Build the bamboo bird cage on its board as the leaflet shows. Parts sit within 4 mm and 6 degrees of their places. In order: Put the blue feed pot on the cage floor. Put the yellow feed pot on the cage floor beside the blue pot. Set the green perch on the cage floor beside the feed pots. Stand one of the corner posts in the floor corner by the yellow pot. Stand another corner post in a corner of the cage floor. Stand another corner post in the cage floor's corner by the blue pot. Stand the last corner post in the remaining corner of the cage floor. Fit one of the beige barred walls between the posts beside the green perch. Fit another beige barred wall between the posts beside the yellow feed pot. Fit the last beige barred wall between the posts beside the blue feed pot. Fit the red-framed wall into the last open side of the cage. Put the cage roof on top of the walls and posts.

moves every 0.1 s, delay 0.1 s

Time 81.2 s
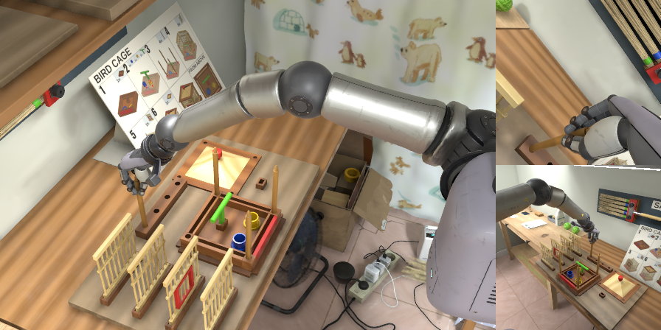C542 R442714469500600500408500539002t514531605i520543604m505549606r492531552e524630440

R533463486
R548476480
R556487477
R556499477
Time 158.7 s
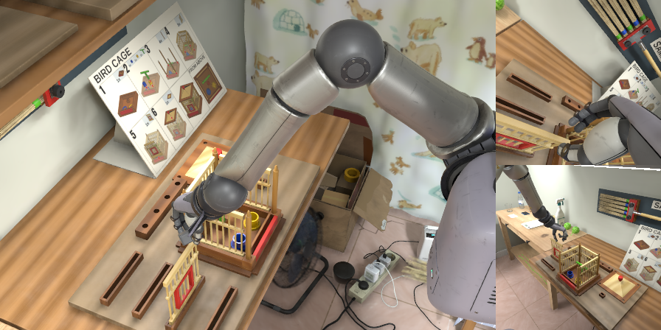C542 R473706430501600500430500572025t513520605i520558606m506558605r492534556e534602418

R492503482499475501500
R493508483499477500500
R494514485500479500500
R496519489500486500500
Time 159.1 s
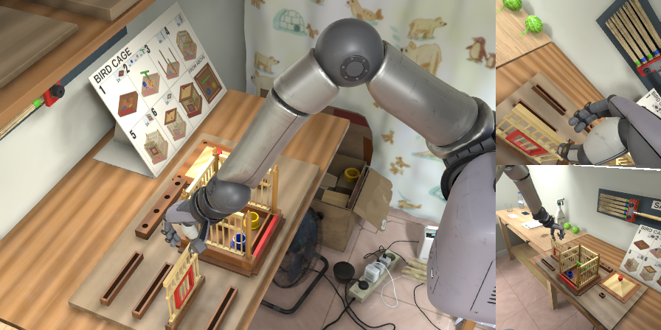C542 R470707424500600500414500551025t513520605i520558606m506558605r492534556e534602419

R498521494500492500500
R499516497
hold
hold
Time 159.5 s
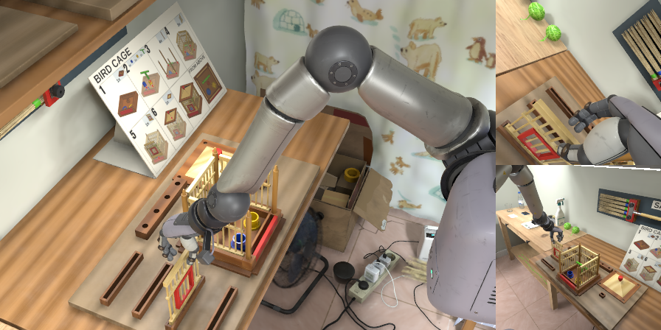C542 R469713422500600500408500540025t513520605i520558606m506558605r492534556e531606422

hold
hold
R500499498t500505500i500494500m499495500
R500499497t500506500i500493500m499494500
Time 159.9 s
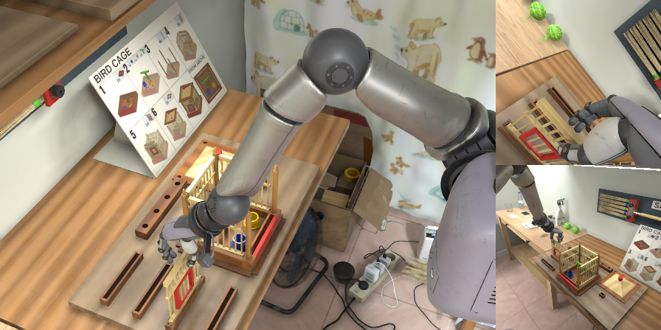C542 R469714422500600500408500539025t513521605i520558606m506558605r492534556e530607422

Ri500492499m500494500
R500499497t500505500i500492499m500494500
Rt500505500i500493500m500494500
Rt500505500i500495500m500494500
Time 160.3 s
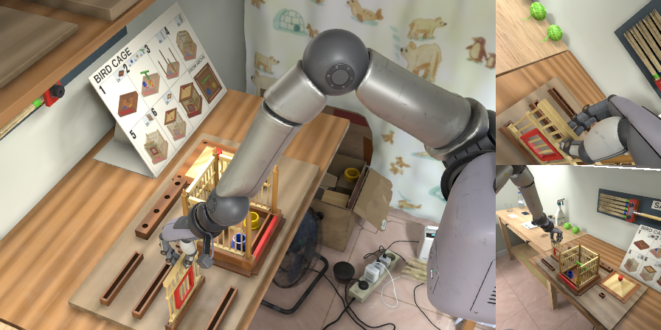C542 R469714421500600500408500539009t513527605i520548605m505550606r492534556e530607422

Ri500495500m500494500
Rt500503499i500497499m500499499
Rt501511496i499494497m500496497r500500499
Rt502519492i497491495m499493495r500500497
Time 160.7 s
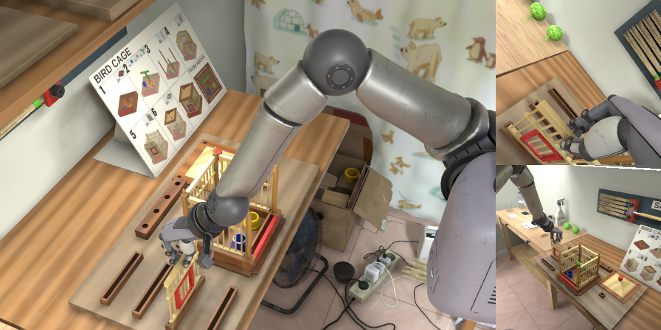C542 R469714421500600500408500539005t512528605i520545606m505546606r492534556e530607422

Rt503524490i497490495m499492495
Rm499492496
Ri498488495m500491496r500500498
Rr500500498
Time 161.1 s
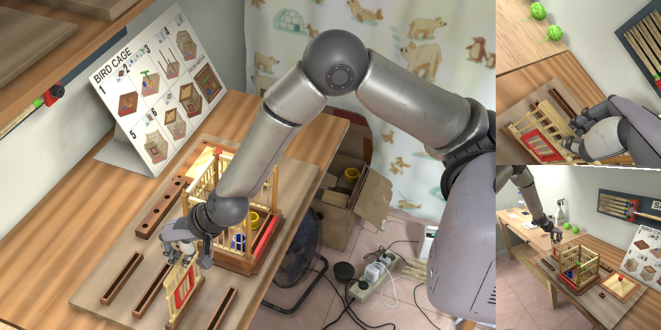C542 R469714421500600500408500539003t512530604i520545606m505545605r492534553e530607422

Rr500497500
hold
Ri495488495
Rr500498502
hold
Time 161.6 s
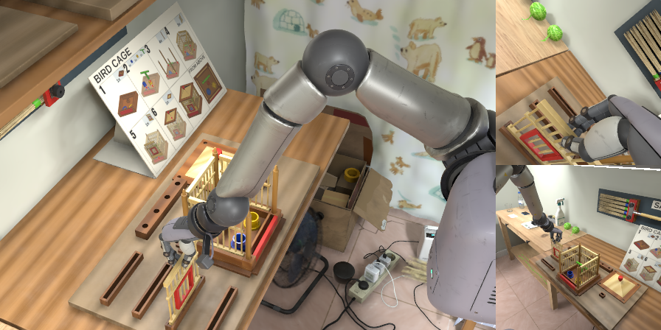C542 R469714421500600500408500539003t513530604i521545606m506545605r492531552e530607422

Rr500498502
hold
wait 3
R501490500
R502479500
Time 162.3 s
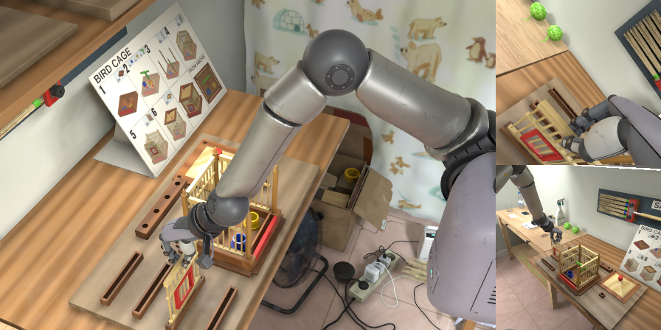C542 R469714421500600500408500539003t513530604i519545606m506545605r492529555e530607422

R506463499
R515453499e529464492
R533458498e534461502
R552470498e536463516
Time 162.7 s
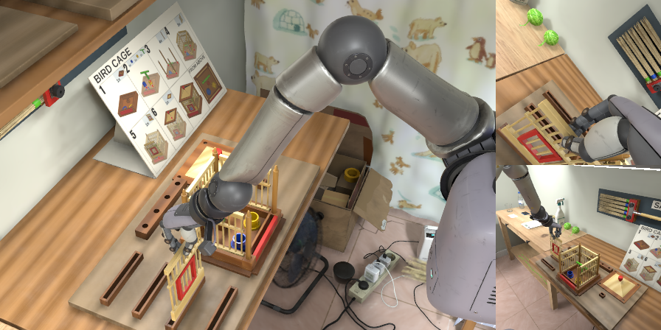C542 R471703421500600500408500539003t513530604i519545606m506545605r492529555e535601419

R567484500
R573493503
R572497512
R567499523
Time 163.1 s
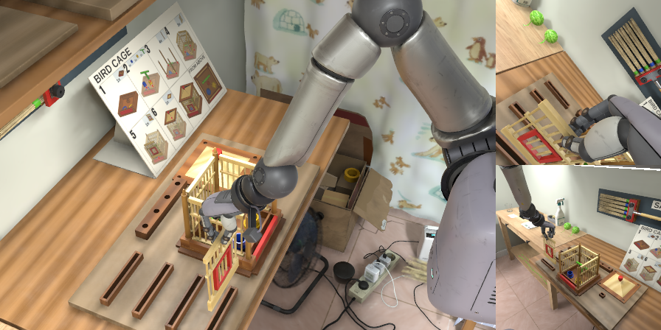C542 R490698422500600500408500540003t513530604i519545606m506545605r492529555e546590426

R556499540
R544499553
R530499563
R520500568
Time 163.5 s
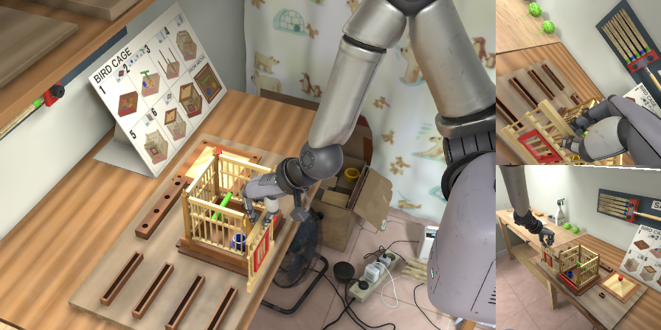C542 R507697434500600500408500539003t513530604i519545606m506545605r492529555e555587441

R513503567
R509506562
R506512545
R503516527e506518528
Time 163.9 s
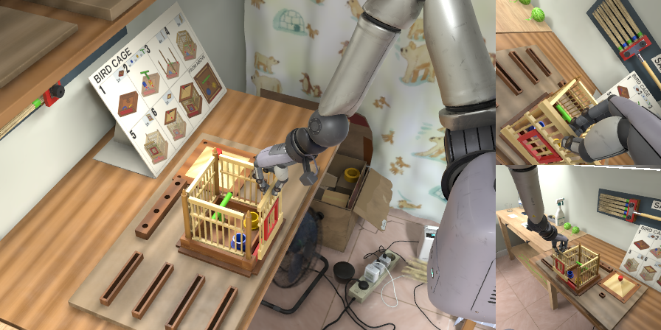C542 R511699455500600499408500539003t513530604i519545606m506545605r492529555e566589455

R501514512e500515520
Re499510512
hold
hold
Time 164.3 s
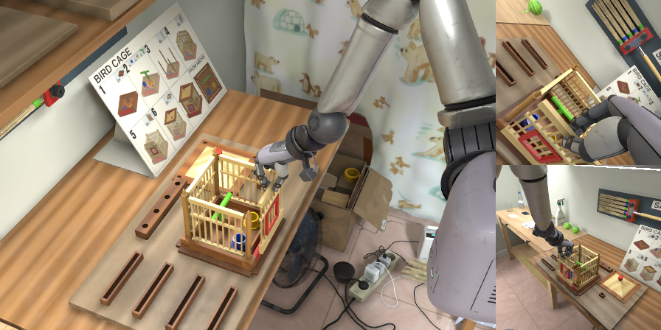C542 R511703460500600500408500539003t513530604i519545606m506545605r492529555e567593463

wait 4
R500499498
hold
hold
R498500499
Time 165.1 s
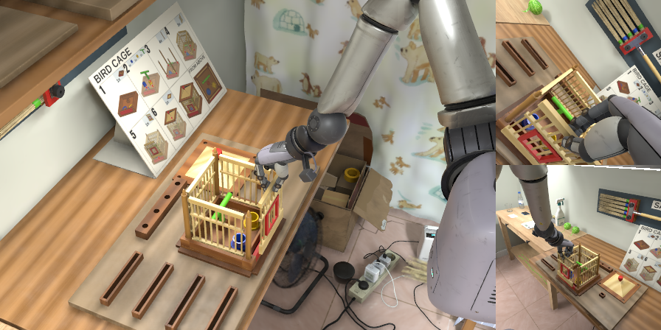C542 R511703460500600500408500539003t513530604i519545606m506545605r492529555e567593463

R497500500501500501500
R495500501
R494500501502500501500
R493500502
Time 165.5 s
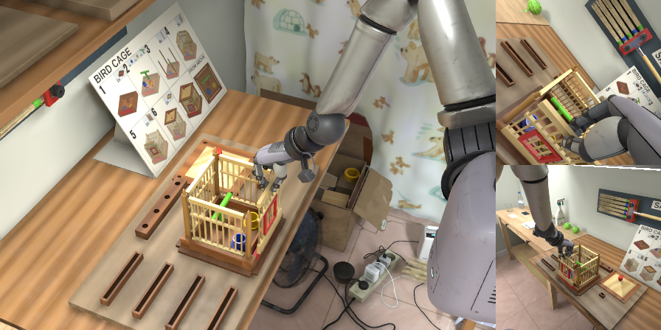C542 R510703460499600501408499539003t513530604i519545606m506545605r492529555e567594463

R493500502502499501500
R493500502
R493500502
R495501501501500501500
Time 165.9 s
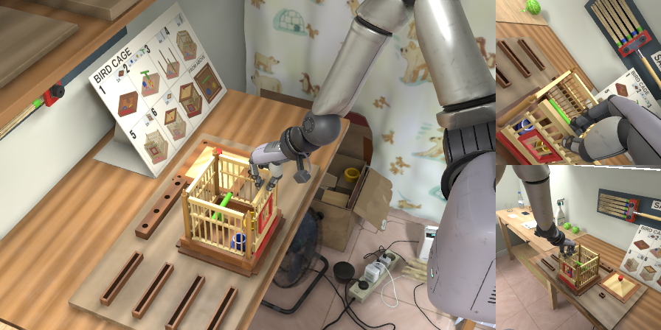C542 R508703461499600502408498539003t513530604i519545606m506545605r492529555e565594463

R497503500
R498504500
R499506499
R500506499
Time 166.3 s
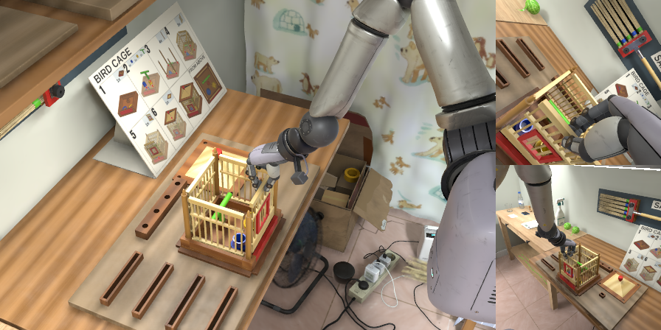C542 R507704461498600503408497539003t513530604i519545606m506545605r492529555e564596463

R500507499
R500506499
R500506499
R500506499
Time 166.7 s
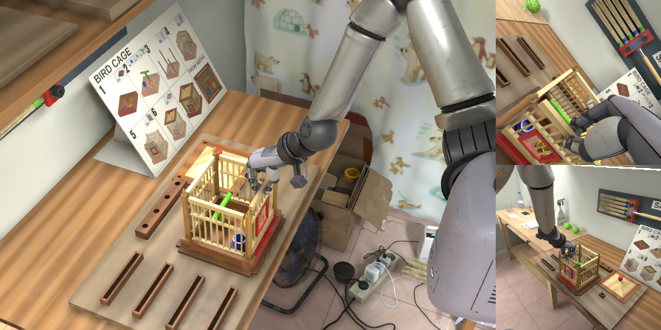C542 R507706461498600503408497539003t513530604i519545606m506545605r492529555e563598465

R501507499
R500507499
R500507499
R500507499
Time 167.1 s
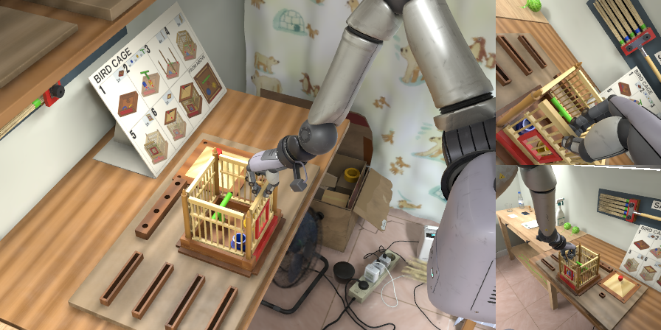C542 R507709461498600503408497539003t513530604i519545606m506545605r492529555e562599466

R500506499
R500505499
hold
hold
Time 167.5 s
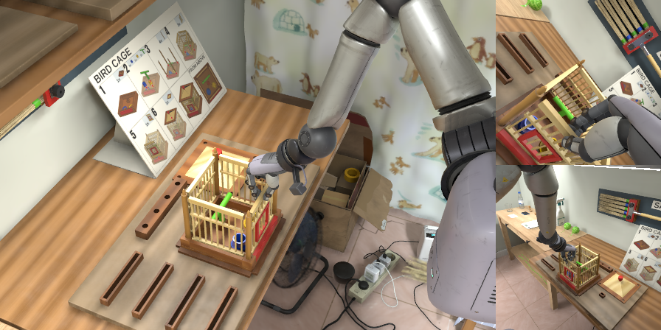C542 R507711461498600503408497539003t513530604i519545606m506545605r492529555e561601468

hold
Rt502517494i498491497m499493497r500499501
Rt501506498i499497499m500498499
Rt500499500i500501500m500501500r500500499
Rt500498500i500502500m500502500r500501499
Rt500497500i500503500m500503500
Rt500496500i500504500m500504500
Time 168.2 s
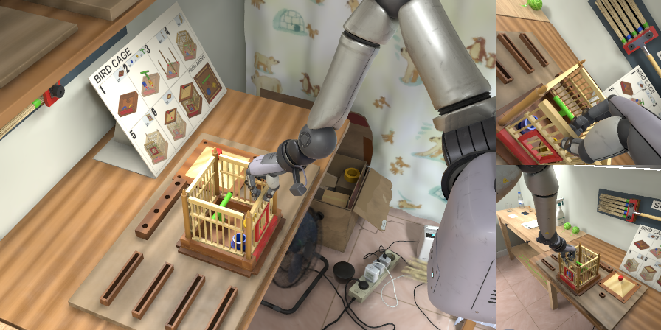C542 R507711461498600503408497539006t513528605i518547606m507547605r492528555e560602468

Rt500492500i500510500m500509500r500502501
Rt500496500i501508499m499508500r500504501
Rt500498500
hold
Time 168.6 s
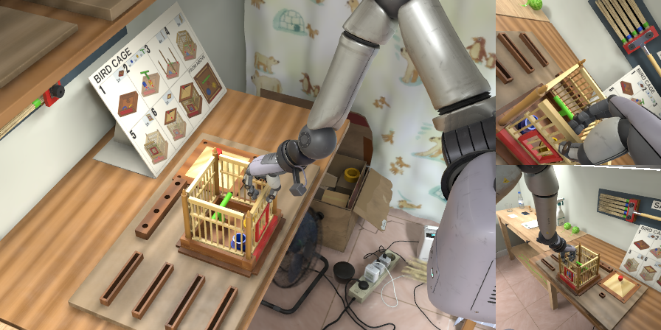C542 R507711461498600503408497539020t513522605i519555606m506555605r492531555e560602468

Ri501501500r499501500
hold
R500498499r500501500
R500491499
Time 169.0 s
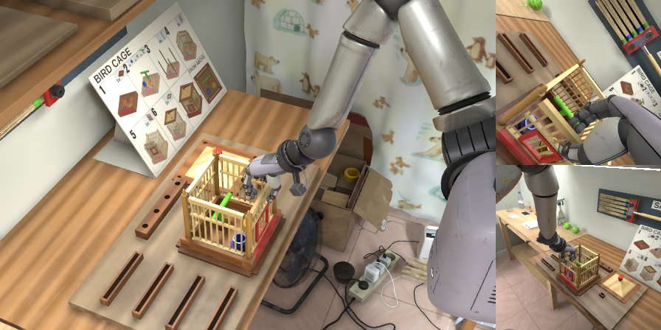C542 R507711461498600503408497539022t513522605i520557605m506557605r491533555e560602468

R500482500
R497470508
R493462518
R486470534
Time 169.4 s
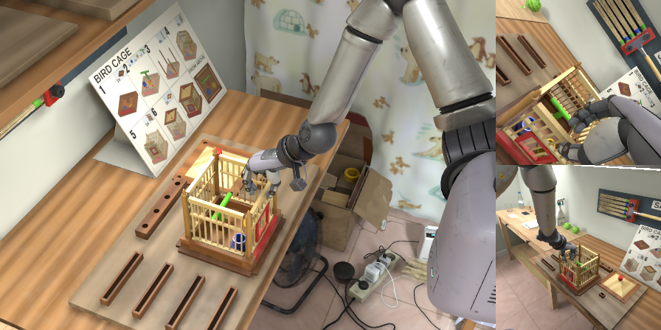C542 R507707462498600503408497539022t513522605i520557605m506557605r492534555e562598465

R479483548499500499500
R475498558
R472506564
R472510565
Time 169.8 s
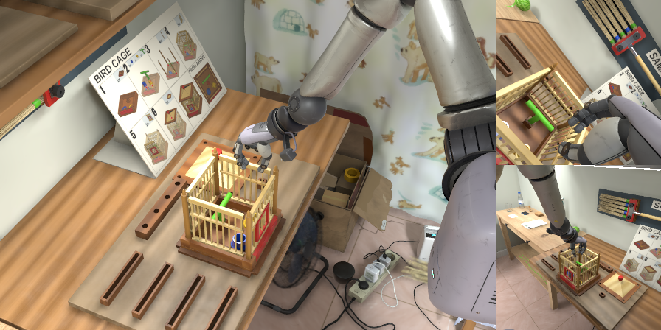C542 R501700474498600502408498539022t513522605i520557605m506557605r492534555e565595463

R473511565500501500500
R474511565
R474512565499501500500
R473515564
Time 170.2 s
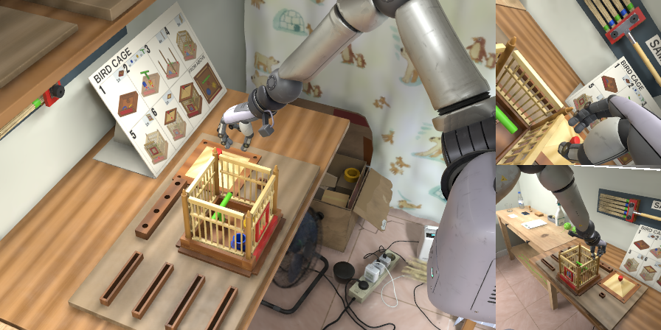C542 R492704494499600501408499539022t513522605i520557605m506557605r492534555e560603469

R474520562
R477531555500500500500
R481541547
R487551533
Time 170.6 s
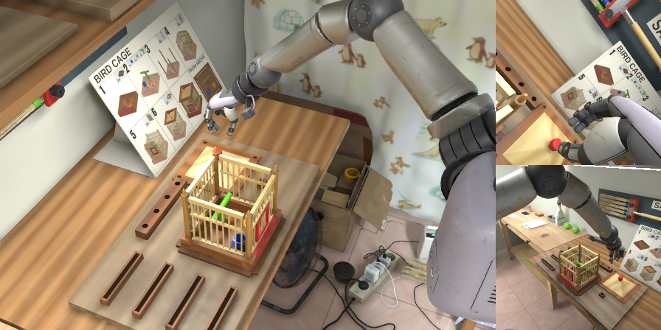C542 R484710514500600500408500539022t513522605i520557605m506557605r492534555e553618474

R492553521
R497547510
R500535504
R501521501
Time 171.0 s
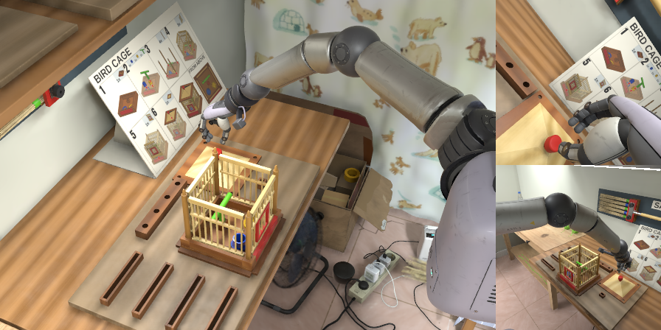C542 R480726522500600500408500539022t513522605i520557605m506557605r492534555e548638476

hold
hold
hold
hold
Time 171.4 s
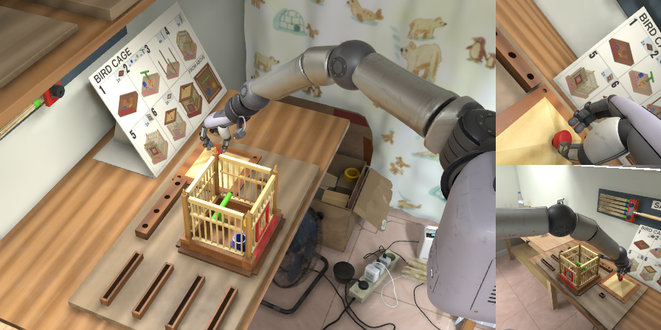C542 R480731523500600500408500539022t513522605i520557605m506557605r492534555e548643477

R501505499500500499500t500496500i500504500m500504500
R500511499t500493500i500507500m500507500
R500515499
R500515500
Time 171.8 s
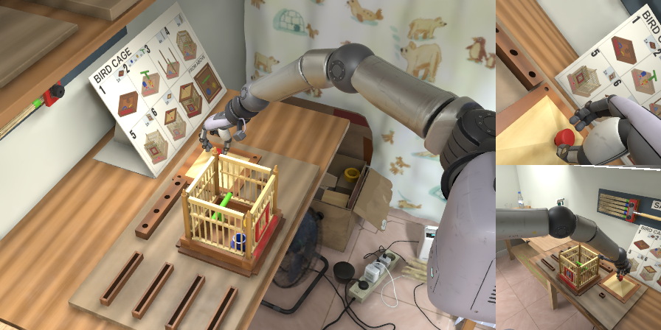C542 R480733523500600500408500539032t513517605i520562605m506562605r492534555e547644476

hold
hold
R501501499
hold
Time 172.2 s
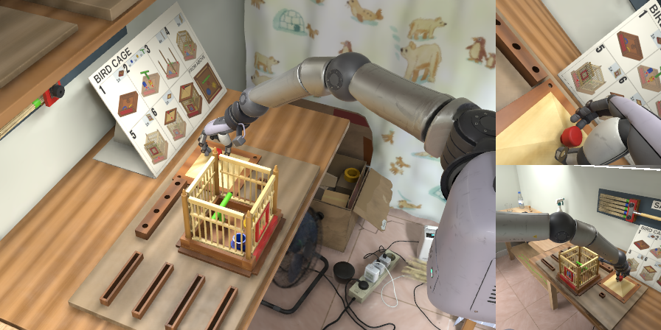C542 R480737523501600500408501539036t512515605i520564605m506564605r492534555e547649476

hold
Rt500505500i500496500m500496500
Rt500506500i500495500m500495500
Rt500506500i500495500m500495500
Rt500505500i500495500m500495500
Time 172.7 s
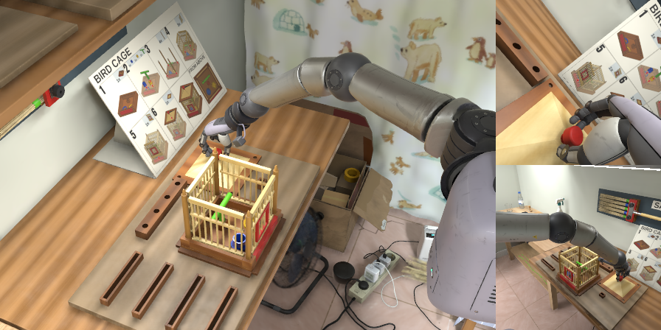C542 R480737523500600500408500539028t513520605i520560605m506560605r492534555e547649476

Rt500504500i500495500m500495500
Rt500504500i500495500m500495500
Rt500499500i500495500m500497500
Ri500495500m499500500
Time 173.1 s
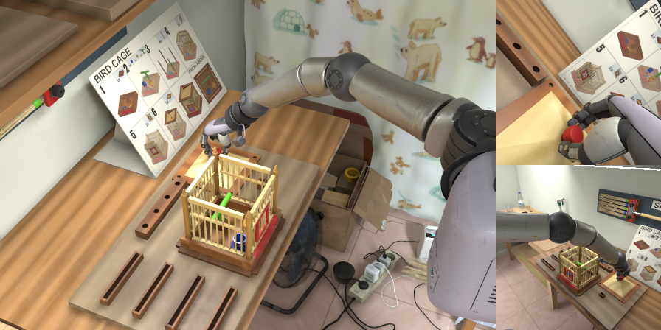C542 R480737523500600500408500539020t513523605i520554606m506556606r492534555e547649476

Rt500505499i500498499m500497499
Rt501514497i499496499m500494498r500500498
Rt502518495i499495498m500493497
Rr500500497
Ri499493498m499492497
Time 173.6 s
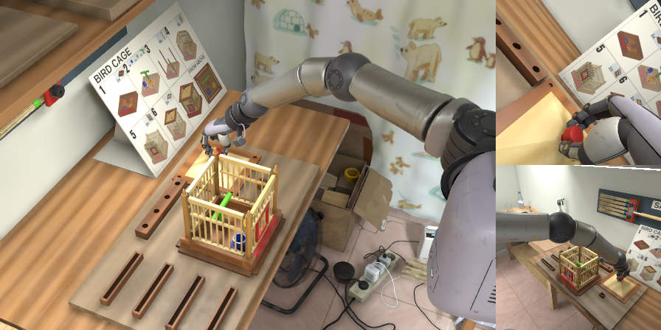C542 R480737523500600500408500539017t513524605i520553605m506555605r492534554e547649476

Rt501515496r500500498
Rr500500498
hold
Rr500500498
hold
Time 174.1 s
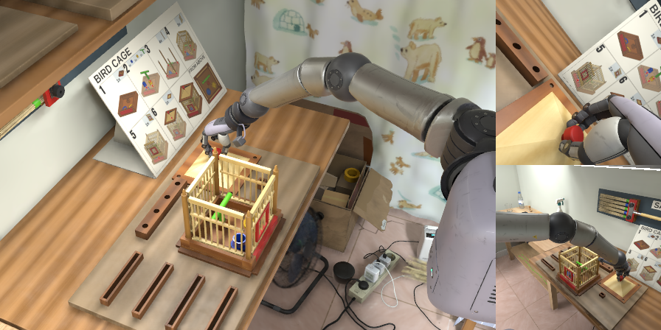C542 R480737523500600500408500539016t513524605i520552605m505555605r492534551e547649476

Rr500500498
Rr500498502
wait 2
Rr500498502
hold
Rr500498502
